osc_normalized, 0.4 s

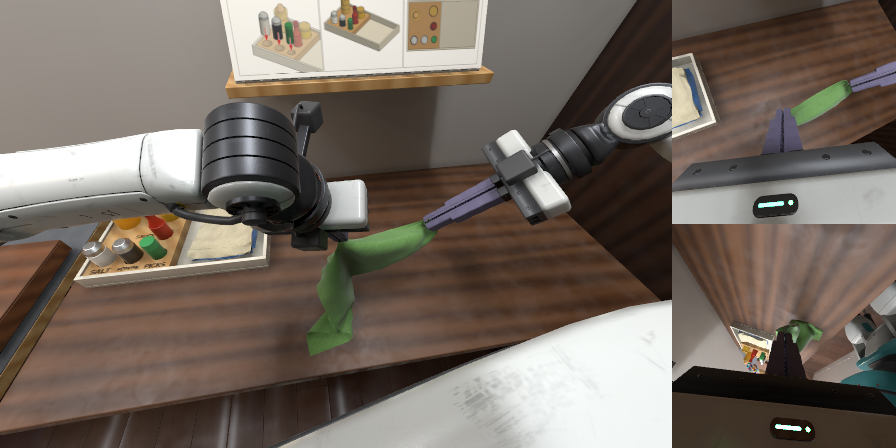R 361 -283 981, 26 62 -74, -96 16 -21, 2. L 388 -115 982, 35 -38 -86, -43 -88 21, 2. Base. Head -19 49. Camera 144 -25 1303, 63 -21 -75, -32 -95 0

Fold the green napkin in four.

[0.173, -0.099, -0.273, -0.069, 0.075, -0.016, 1.00, 0.168, -0.102, -0.281, 0.081, 0.048, 0.037, 0.99, 0.000, 0.000, 0.000, 0.000, 0.000]
